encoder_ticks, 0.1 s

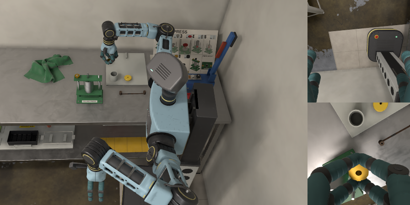R joints 80 100 -73 115 94 -97 -142, 348 -462 233, 0 -1 -100, -92 39 0, 0, tips 19 -2 129, 19 4 130, -19 3 129, -19 -4 130. L joints 26 121 3 123 -49 98 -61, 303 341 391, 0 0 -100, -1 -100 0, 112, tips 19 66 131, 19 -66 131, -19 -66 131, -19 66 131. Torso joints 715. Base. Camera 203 808 1450, -7 -63 -78, -99 -1 10
2963,3191,1219,3355,3123,950,432,0,19,-2,129,19,4,130,-19,3,129,-19,-4,130,2348,3429,2078,3447,1494,3168,1354,112,19,66,131,19,-66,131,-19,-66,131,-19,66,131,715,0,0,2048

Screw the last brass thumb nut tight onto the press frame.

2955,3077,1235,3362,3114,940,280,0,19,2,127,19,-6,125,-19,-6,124,-19,6,124,2348,3429,2077,3447,1494,3168,1353,112,19,66,131,19,-66,131,-19,-66,131,-19,66,131,715,0,0,2048
